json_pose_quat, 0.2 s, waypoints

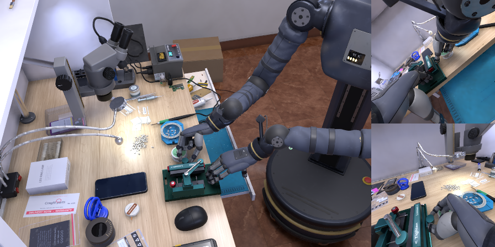R 602 -364 38, 71 15 -69, 21 -98 0, 8, tips 11 31 124, 15 64 126, 7 45 63, -10 43 56, -22 42 51. L 571 -225 17, 12 -13 -98, -63 76 -18, 96, tips 15 12 123, 21 -106 124, 4 -107 125, -13 -107 122, -28 -104 102. Camera 1154 75 923, -55 -43 -71, -57 82 -5
{"right": {"position": [0.602, -0.364, 0.038], "rotation": [0.042, -0.914, -0.098, -0.393], "gripper": 0.008, "thumb": [0.011, 0.031, 0.124], "index": [0.015, 0.064, 0.126], "middle": [0.007, 0.045, 0.063], "ring": [-0.010, 0.043, 0.056], "little": [-0.022, 0.042, 0.051]}, "left": {"position": [0.571, -0.225, 0.017], "rotation": [0.035, -0.337, 0.937, -0.083], "gripper": 0.096, "thumb": [0.015, 0.012, 0.123], "index": [0.021, -0.106, 0.124], "middle": [0.004, -0.107, 0.125], "ring": [-0.013, -0.107, 0.122], "little": [-0.028, -0.104, 0.102]}}

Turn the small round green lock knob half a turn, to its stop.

{"right": {"position": [0.607, -0.364, 0.034], "rotation": [0.057, -0.911, -0.134, -0.385], "gripper": 0.012, "thumb": [0.011, 0.028, 0.123], "index": [0.014, 0.067, 0.125], "ring": [-0.010, 0.042, 0.056], "little": [-0.021, 0.041, 0.051]}, "left": {"position": [0.567, -0.220, -0.008], "rotation": [0.015, -0.339, 0.940, -0.041], "gripper": 0.089, "middle": [0.006, -0.077, 0.127]}}
